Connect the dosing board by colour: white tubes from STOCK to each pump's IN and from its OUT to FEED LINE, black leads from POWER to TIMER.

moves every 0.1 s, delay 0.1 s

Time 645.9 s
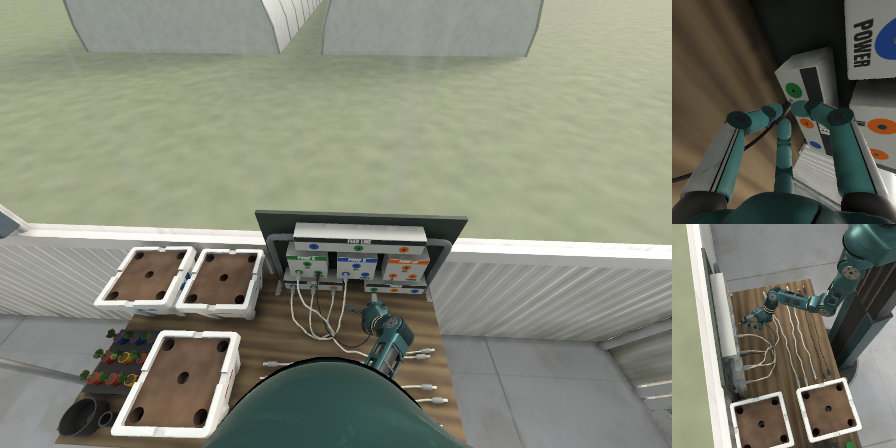C548 R536711345513559580580446527013t500489655i517510652m488507652e504649251

R499505506500499500500
hold
hold
hold
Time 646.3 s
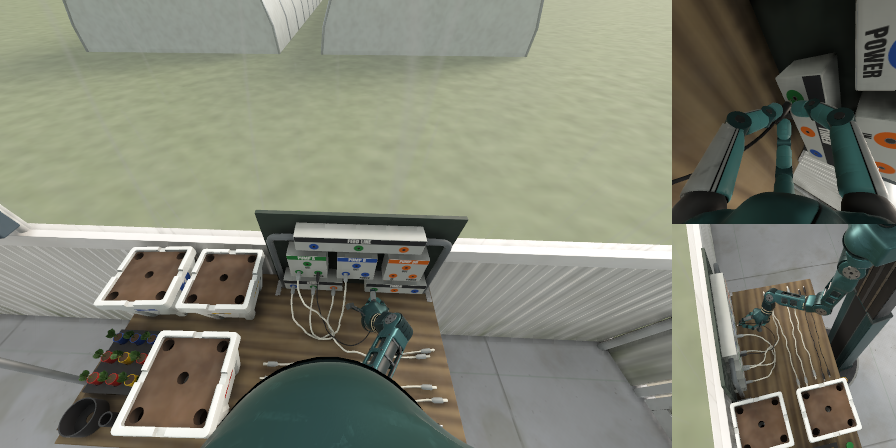C548 R536712347512559580579446528013t500489655i517510652m488507652e507648255

hold
R501499501500501500500
hold
R501499502500501500500
R501499504
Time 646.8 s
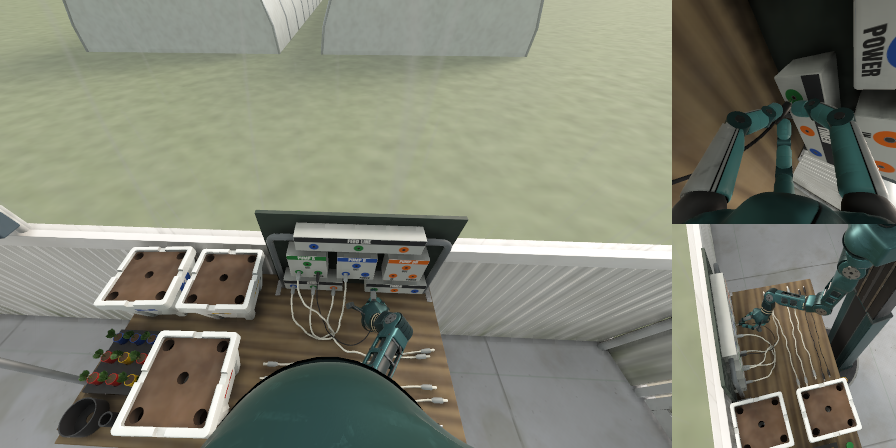C548 R536712347513559579579446528013t500489655i517510652m488507652e507648254

R500500504
R500500504
R500500503
R500500502
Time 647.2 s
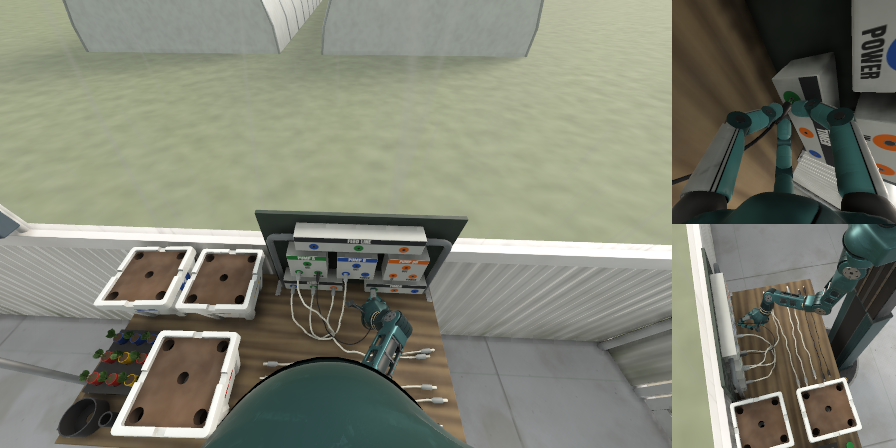C548 R536712348513559579580446527013t500489655i517510652m488507652e507648256

hold
hold
hold
hold
R500499503
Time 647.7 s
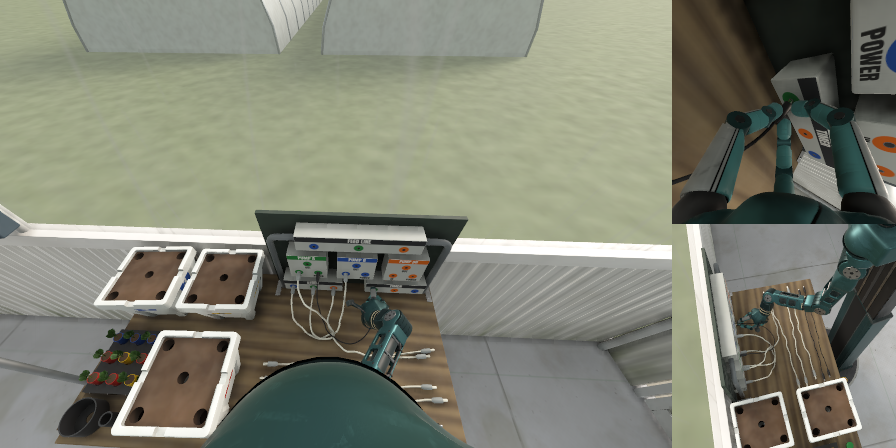C548 R536712349513559579579446527013t500489655i517510652m488507652e507648256

R500499505
R500499506
R501499506
R501499505500500500500
